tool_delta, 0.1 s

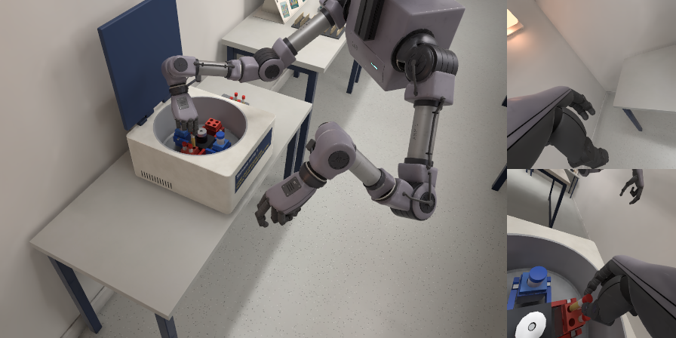R -183 951 1119, 0 100 0, 40 0 -92, 3, tips 15 33 124, 21 57 125, 5 45 63, -12 43 55, -28 40 51. L 91 782 617, 0 100 -1, 95 0 32, 62, tips 15 -8 125, 24 -85 125, 5 -85 126, -11 -40 66, -27 -38 59. Base. Camera 1183, 3 71 70, 100 -4 0

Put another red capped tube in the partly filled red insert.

R501500503502499500497t503511497i499489496m500500500r500500500l500500500 L500500500t500500500i500500500m500500500r500500499l500500500
